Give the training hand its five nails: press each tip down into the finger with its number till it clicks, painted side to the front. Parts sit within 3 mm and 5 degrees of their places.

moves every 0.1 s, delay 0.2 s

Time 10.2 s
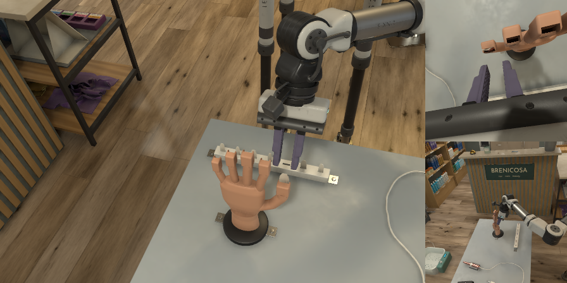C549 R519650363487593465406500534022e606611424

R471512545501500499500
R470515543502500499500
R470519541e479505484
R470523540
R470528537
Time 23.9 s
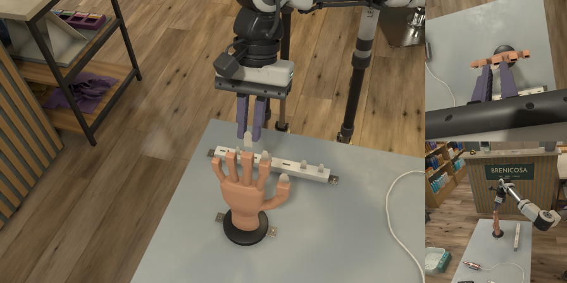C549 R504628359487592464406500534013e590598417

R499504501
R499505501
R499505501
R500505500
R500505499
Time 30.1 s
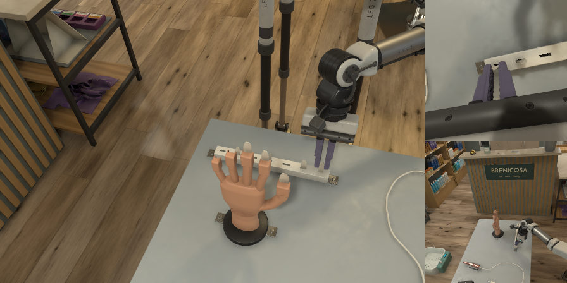C549 R545687388489594468406501534010e629633451

R482453495
R476454494499500501500
R472455492
R469457491
R467459489499500500500
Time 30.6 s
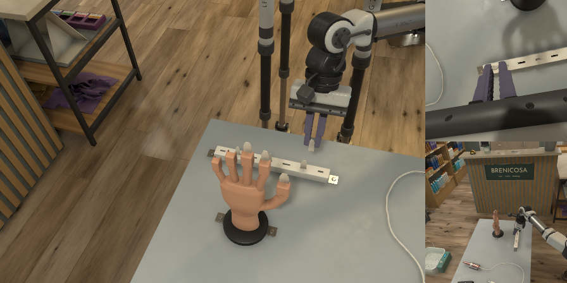C549 R536665386488594467406500534010e625624443

R465461488
R464462486
R463464483499500501500
R463467480498500501500
R463470477
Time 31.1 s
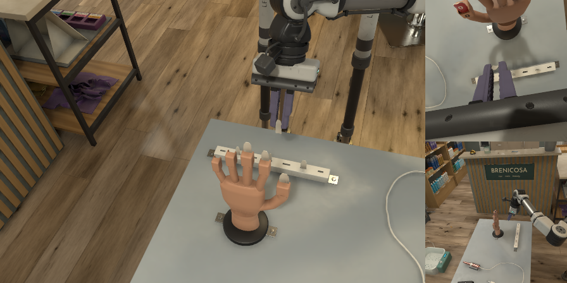C549 R515641379488593466406500534010e606606425

R466476472e462487478
R470482470499500500500e467492482
R480491472e475497487
R489498478e484500492
R496502488e494501497
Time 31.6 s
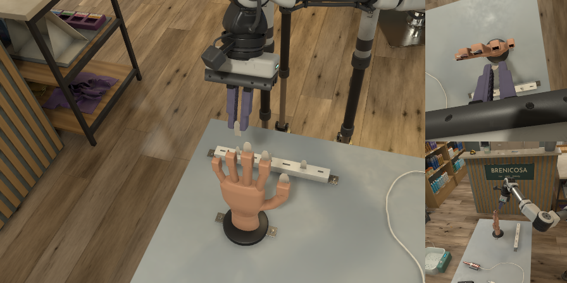C549 R498630366488593465406500534010e587599415

R499501496
hold
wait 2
R501502500
R501504500
R500505500
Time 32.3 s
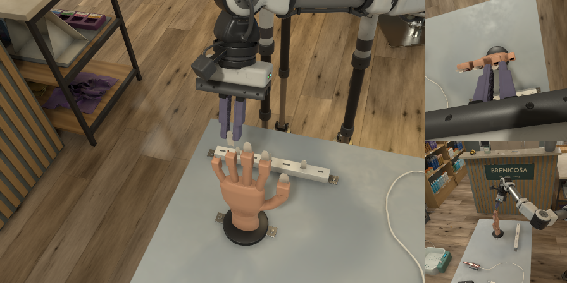C549 R497630362488593464406501534010e585600414

R500505500
R500505499
R500505499
R499505498
R499505497
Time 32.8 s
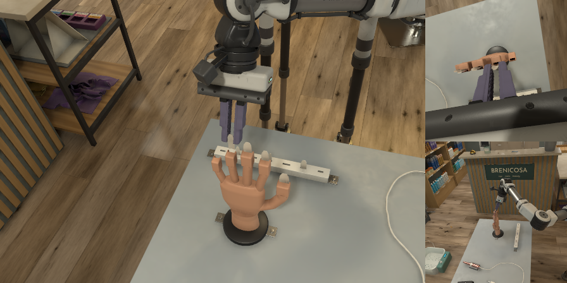C549 R497633362488593464406500534010e585601414

R500505498
R500506499
R500507499
R500508499500500500500
R500509499
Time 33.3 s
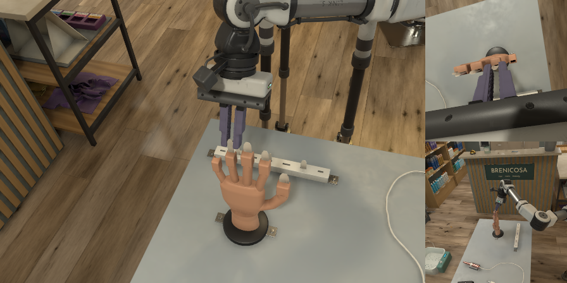C549 R496635362488592464406501534010e585602413

R500511499
R500512499
hold
hold
R500504499
